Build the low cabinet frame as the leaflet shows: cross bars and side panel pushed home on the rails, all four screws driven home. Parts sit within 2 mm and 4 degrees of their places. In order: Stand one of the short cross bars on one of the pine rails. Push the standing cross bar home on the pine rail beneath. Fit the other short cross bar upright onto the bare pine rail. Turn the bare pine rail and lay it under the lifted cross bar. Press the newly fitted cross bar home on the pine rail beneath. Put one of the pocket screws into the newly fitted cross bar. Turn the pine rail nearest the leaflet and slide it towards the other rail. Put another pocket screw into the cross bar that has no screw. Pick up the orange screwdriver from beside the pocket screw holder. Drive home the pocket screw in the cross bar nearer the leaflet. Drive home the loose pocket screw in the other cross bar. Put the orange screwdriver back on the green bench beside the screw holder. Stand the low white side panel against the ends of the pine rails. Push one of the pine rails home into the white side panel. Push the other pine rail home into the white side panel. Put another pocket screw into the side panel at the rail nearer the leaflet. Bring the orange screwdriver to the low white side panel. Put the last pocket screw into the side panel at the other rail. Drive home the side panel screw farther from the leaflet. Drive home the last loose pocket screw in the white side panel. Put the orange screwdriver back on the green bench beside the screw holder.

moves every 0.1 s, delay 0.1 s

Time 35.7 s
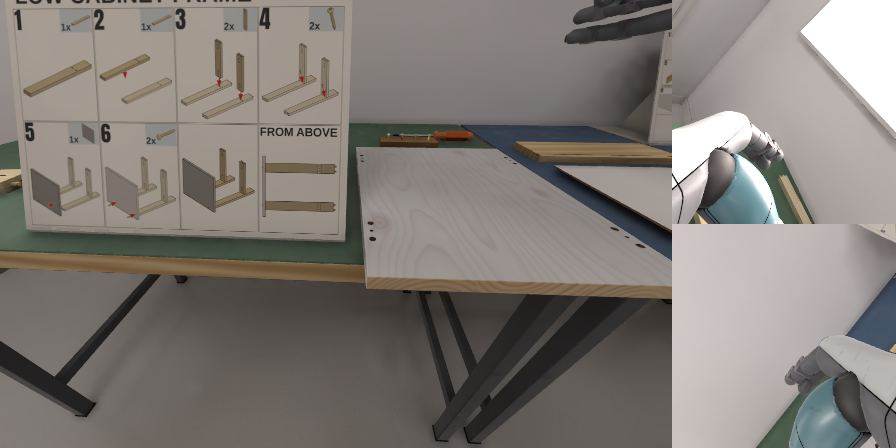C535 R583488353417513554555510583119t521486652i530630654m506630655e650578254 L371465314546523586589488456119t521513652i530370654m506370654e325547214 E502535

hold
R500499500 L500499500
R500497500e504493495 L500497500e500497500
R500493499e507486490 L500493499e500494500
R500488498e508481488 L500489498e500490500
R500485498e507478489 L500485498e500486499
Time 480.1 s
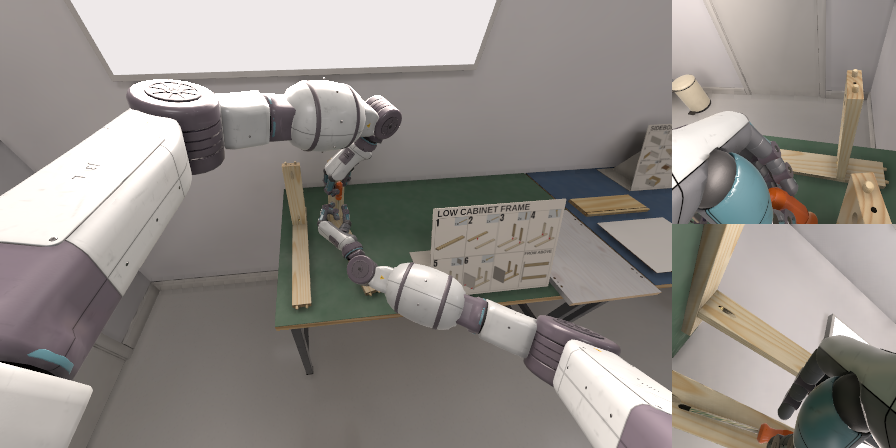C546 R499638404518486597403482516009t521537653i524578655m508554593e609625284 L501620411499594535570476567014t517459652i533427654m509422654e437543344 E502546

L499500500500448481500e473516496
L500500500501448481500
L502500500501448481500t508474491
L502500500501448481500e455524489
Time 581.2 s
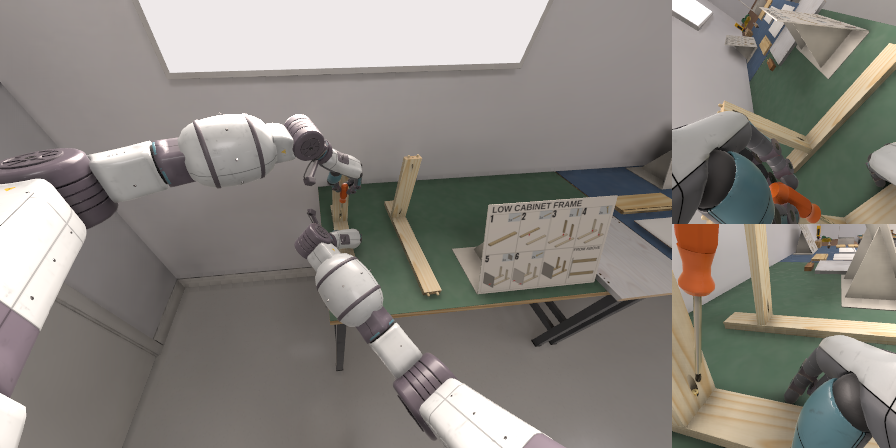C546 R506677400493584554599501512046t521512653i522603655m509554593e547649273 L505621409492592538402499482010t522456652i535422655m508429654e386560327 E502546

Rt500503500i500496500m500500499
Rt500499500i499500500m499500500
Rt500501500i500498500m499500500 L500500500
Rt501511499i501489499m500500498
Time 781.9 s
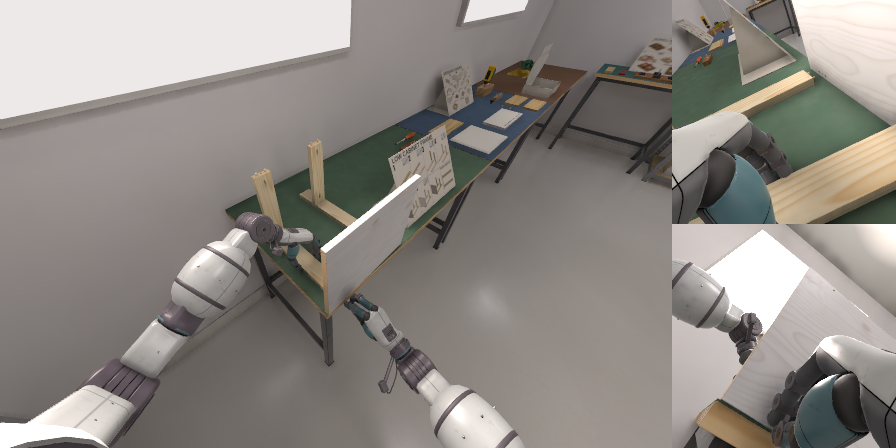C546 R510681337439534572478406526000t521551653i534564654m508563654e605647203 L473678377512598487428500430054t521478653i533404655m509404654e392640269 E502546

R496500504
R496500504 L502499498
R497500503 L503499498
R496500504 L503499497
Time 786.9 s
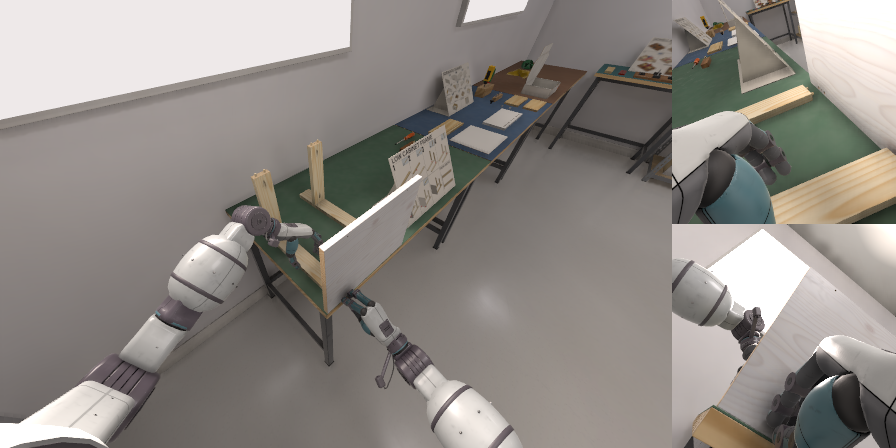C546 R508678339439534572478406526000t520548651i534563654m508564654e604648205 L474671376518597481428500430069t521487653i533398655m509398654e392639271 E502546

Rt503521492i497491495m499490494 L500502500
Rt504526489i497488494m499487493
Rt503517494i498493497m499491496
Rt502509497i499496499m501496498
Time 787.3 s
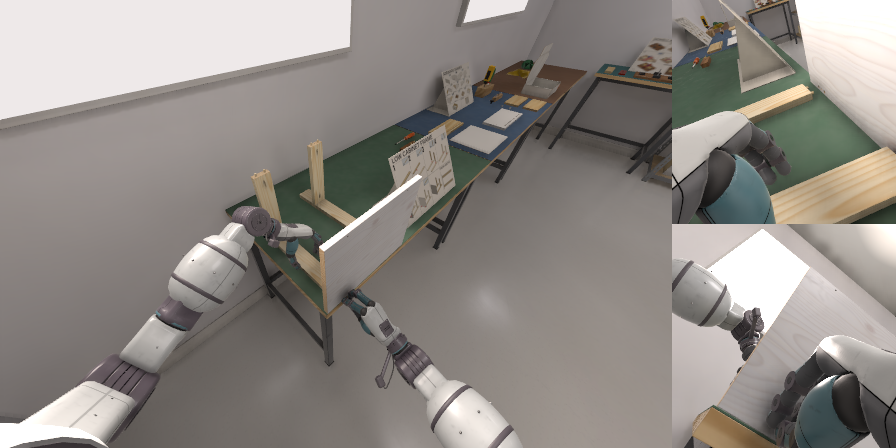C546 R508678339439534572478406526000t520555649i534561653m506561652e604648205 L474672376518597481428500430069t521487653i533398655m509398654e392639271 E502546

Rt501500500i499500500m502500500
Rt499494502i500502501m502503502 Lt501498500i500502500m500502500
Rt499494501 Lt501494500i500505500m500505500
Rm500502501
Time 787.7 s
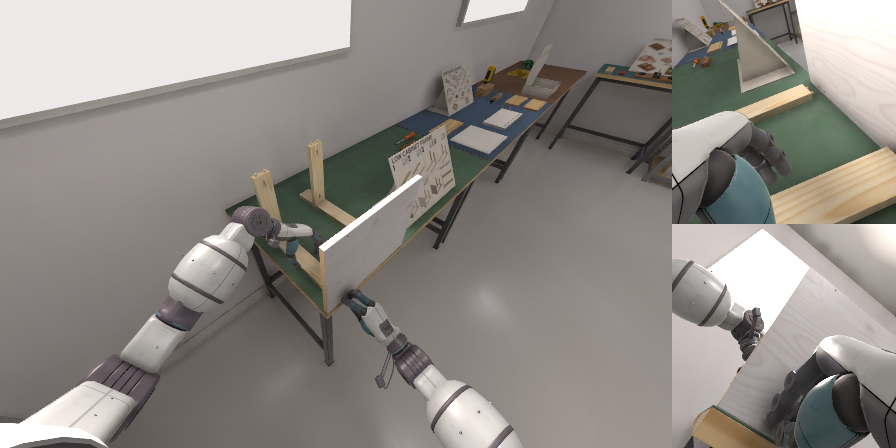C546 R508678339439534572478406526000t521552650i534563654m507563654e604648205 L474672376518597481428500430067t521486653i533398655m509399654e392639271 E502546

Lt500495500i500505500m500505500
Rt500503499i499499499m500498499 Lt500496500i500505500m500505500
Rt502516495i498493497m500493496 Lt500496500i500505500m500505500
Rt504526490i497488495m499488493 Li500505500m500505500
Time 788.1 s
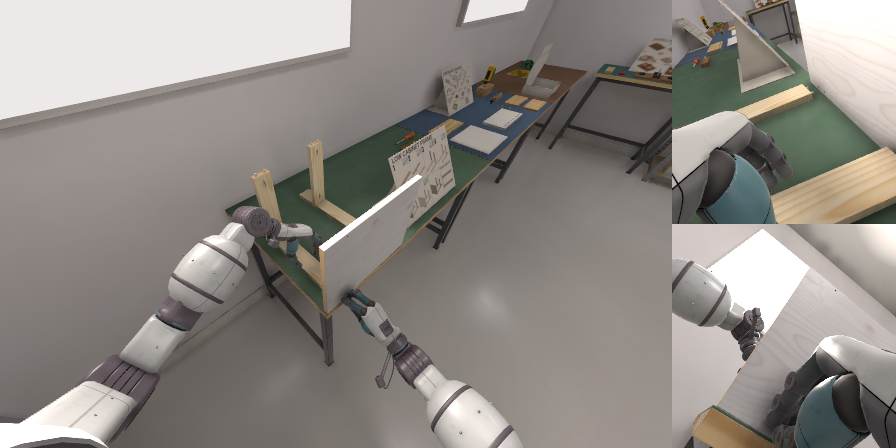C546 R508678339439534572478406526000t520550651i534563654m507564654e604648205 L474672376518597481428500430055t522480653i533405655m509405654e392639271 E502546

Rt503522491i497490496 Lt500497500i500505500m500505500
Rt502513495i498494497m500493496 Lt500497500i500505500m500505500
Rt501503499i498498499m502499500 Lt500497500i500505500m500505500
Rt500496501i500501500m502502501 Lt500496500i500505500m500505500
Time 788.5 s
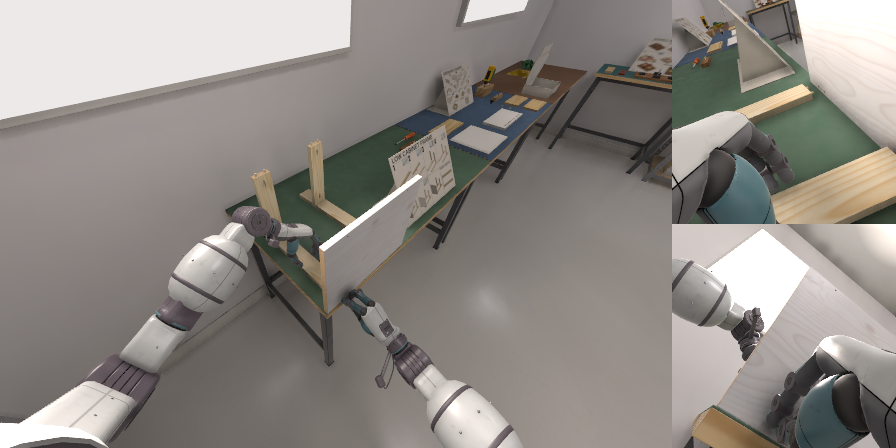C546 R508678339439534572478406526000t520556649i534562654m506561653e604648205 L474672376518597481428500430045t522477653i533411655m509411654e392639271 E502546

Rt500493502i500502501m501503502 Li500505500m500505500
Lt499496500i500505500m500505500
Lt499496500i500505500m500505500
Lt500496500i500505500m500505500
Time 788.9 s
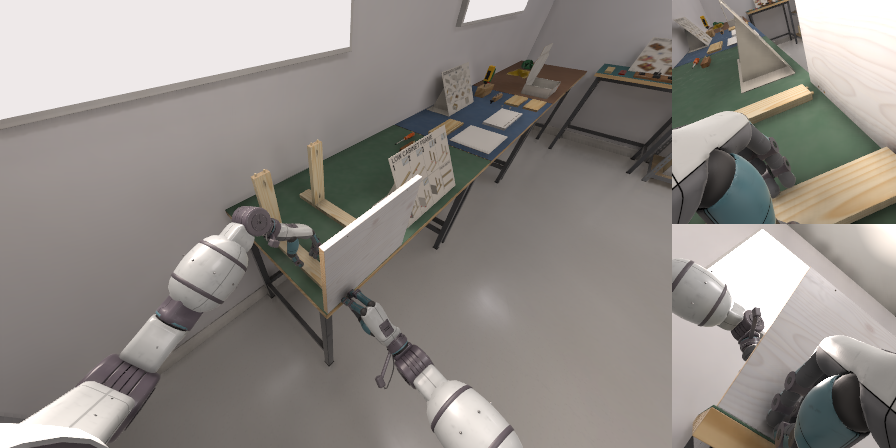C546 R508678339439534572478406526000t521551651i534563654m507564655e604648205 L474672376518597481428500430035t521473653i533417655m509417654e392639271 E502546

Rt501504499i500499500m500498499 Lt500496500i500505500m500505500
Rt502515494i498493497m500492495 Lt500496500i500505500m500505500
Rt504526489i497488495m499487493 Lt500496500i500505500m500505500
Rt503522491i497490495m500489494 Lt500496500i500505500m500505500
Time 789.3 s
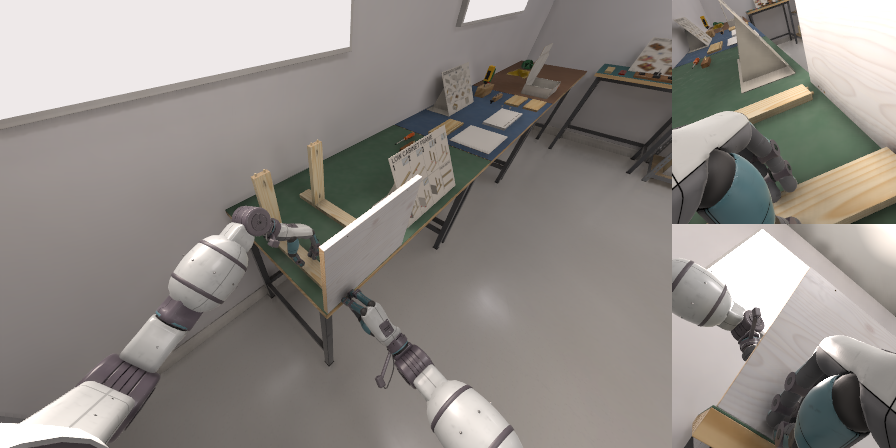C546 R508678339439534572478406526000t521553650i534562654m507562653e604648205 L474672376518597481428500430025t521468653i533423655m509423655e392639271 E502546

Rt502513495i498494497m501494497 Lt500496500i500506500m500505500
Rt501503499i499498499m502500500 Lt500496500i500506500m500505500
Rt499495501i500501500m501503501 Lt500496500i500506500m500505500
Rt499493502i500502501m500504502 Lt500495500i500506500m500505500
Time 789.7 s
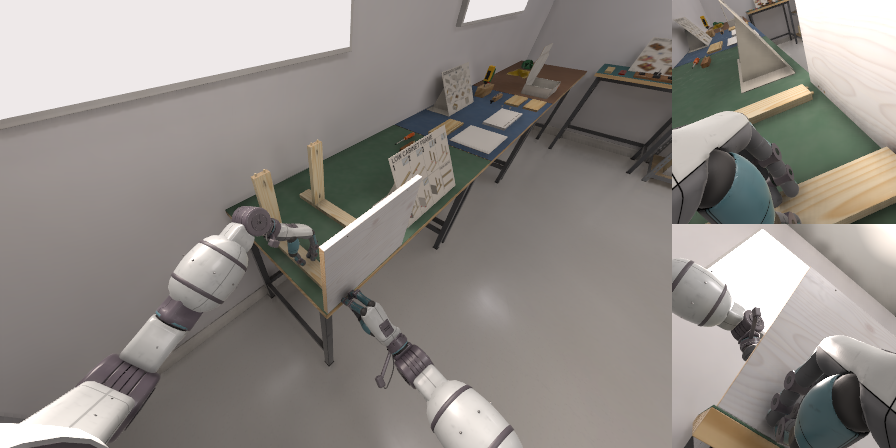C546 R508678339439534572478406526000t522556650i535563654m507561653e604648205 L474672376518597481428500430014t522464653i533430655m509429655e392639271 E502546

Rt499493501 Lt500495500i500505500m500505500
Lt500495500
Lt500495500
Rt501510497i499496498m500495497 Lt500495500
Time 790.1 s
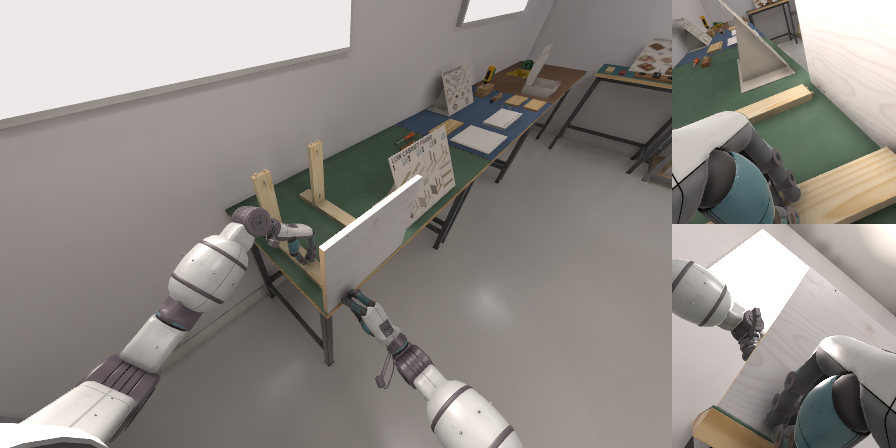C546 R508678339439534572478406526000t521549651i534563654m507564655e604648205 L474672376518597481428500430003t522458653i533435655m509435655e392639271 E502546

Rt503521492i498491496m499490494 Lt500495500m500501500
Rt504526490i497488495m499487493 Lt500495500
Rt503517494i497492497m500492496 Lt500495500
Rt501507498i498496499m502498499 Lt499495500
